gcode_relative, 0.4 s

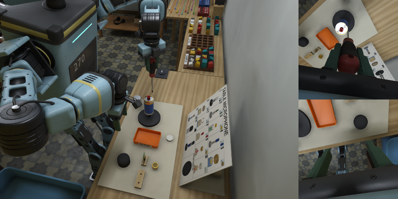R 335 -219 252, 0 -1 -100, 3 -100 1, 74. L 405 36 350, 1 -1 -100, 74 68 0, 31. Base. Camera 582 -687 889, -18 68 -71, 97 24 -2

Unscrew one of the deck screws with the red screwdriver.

T2 G91 G1 X-12.3 Y-5.5 Z-19.0 A0.0 B-0.1 C4.3 S0.0
